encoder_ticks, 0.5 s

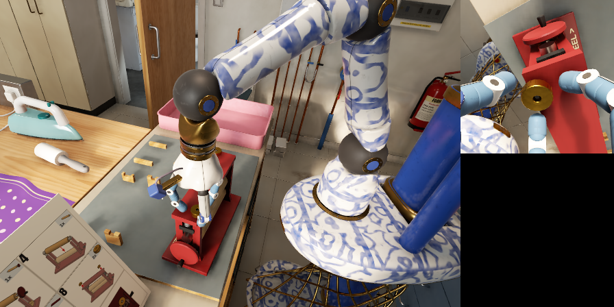R joints -2 17 22 101 -8 64 100, 466 146 203, 0 -1 -100, 27 -96 1, 44, tips 0 -30 147, 26 15 147, -26 15 147. Torso joints 572. Base. Camera 454 512 621, -9 -80 -60, -100 6 8
2030,2240,2301,3195,1963,2776,3190,44,0,-30,147,26,15,147,-26,15,147,572,0,0,2048

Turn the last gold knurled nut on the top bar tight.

2138,2260,2437,3193,1915,2784,2462,44,0,-30,147,26,15,147,-26,15,147,572,0,0,2048
